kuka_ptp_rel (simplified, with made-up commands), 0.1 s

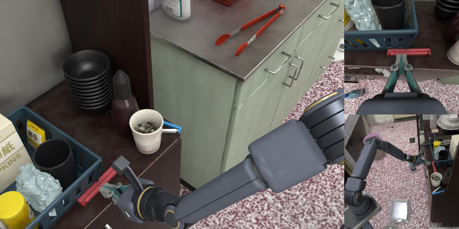R joints -33 71 -23 87 86 -31 156, 702 12 45, 66 -53 -53, -63 -78 0, 0. Camera 590 407 720, -5 -67 -74, -100 7 0

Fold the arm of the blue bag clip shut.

PTP_REL {A1 3.27, A2 -3.43, A3 4.41, A4 5.55, A5 -8.34, A6 -3.98, A7 4.31}
GRIP(42.0)
